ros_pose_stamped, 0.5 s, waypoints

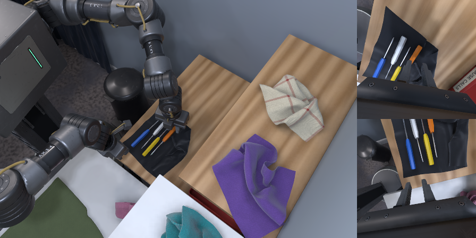R 476 -16 872, 5 25 -97, 97 -24 -1, 28. L 602 143 857, 0 0 -100, 100 9 0, 26. Base. Camera 857 -269 1842, -23 41 -88, 90 44 -3
right_pose: {position: {x: 0.4758, y: -0.0158, z: 0.8718}, orientation: {x: -0.783, y: -0.609, z: -0.099, w: 0.085}}
right_gripper: {position: 0.0277}
left_pose: {position: {x: 0.6024, y: 0.1428, z: 0.8575}, orientation: {x: 0.675, y: 0.738, z: 0.000, w: 0.000}}
left_gripper: {position: 0.0258}
base: {forward: 0.0000, left: 0.0000, turn_left: 0.000}

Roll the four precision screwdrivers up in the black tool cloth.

right_pose: {position: {x: 0.4759, y: -0.0159, z: 0.8719}, orientation: {x: -0.783, y: -0.609, z: -0.099, w: 0.085}}
left_pose: {position: {x: 0.6221, y: 0.1466, z: 0.8665}, orientation: {x: 0.436, y: 0.900, z: -0.001, w: -0.001}}
left_gripper: {position: 0.0268}
base: {forward: -0.0001, left: 0.0000, turn_left: 0.000}
